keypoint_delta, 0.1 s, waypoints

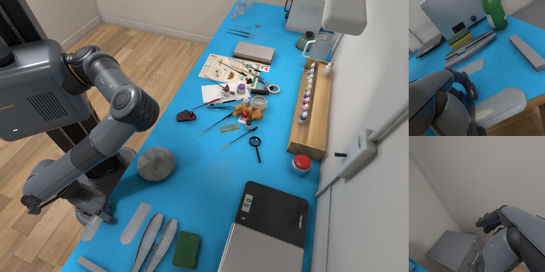R -548 495 46, 85 52 -9, -14 5 -99, 96, tips 17 -13 122, 29 106 123, 6 107 125, -18 107 121. L -349 776 229, -2 99 -11, -98 0 21, 28, tips 17 -16 108, 27 -77 108, 6 -44 74, -13 -40 67. Camera 774, 0 81 59, 100 0 0

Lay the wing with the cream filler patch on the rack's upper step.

R500500500t500500500i500500500m500500500r500500500 L500500500503501499494501501t500497500i500502501m500499500r500499500
